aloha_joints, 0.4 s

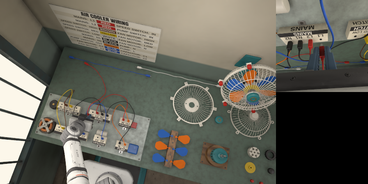R joints -40 -8 135 -38 34 70, 409 193 96, 53 0 -85, 1 100 0, 11. Torso joints 353. Base. Camera 294 -116 1255, 26 6 -96, 24 -97 0
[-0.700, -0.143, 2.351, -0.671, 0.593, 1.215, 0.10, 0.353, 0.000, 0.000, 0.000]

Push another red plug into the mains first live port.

[-0.697, -0.118, 2.378, -0.722, 0.548, 1.279, 0.00, 0.353, 0.000, 0.000, 0.000]
